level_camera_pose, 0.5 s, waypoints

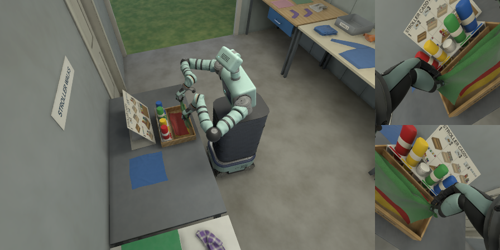R -132 1176 1233, -1 100 1, -97 0 -25, 0, tips 13 35 104, 19 46 105, 4 45 104. L -84 1181 1042, 1 100 0, 97 -1 25, 0, tips 13 -36 103, 18 -46 105, 4 -46 104. Base. Camera 1356, -5 77 64, 100 7 0
R467794558499600501403500475000t500500500i500500500m500500500 L479795511501600500597499525000t500500500i500500500m500500500 B500500500

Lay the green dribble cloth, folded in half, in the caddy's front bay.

R467801558500600501403500476000t501517493i498489496m499497499 L480802511501600500597499525000t502485493i499512495m499503498
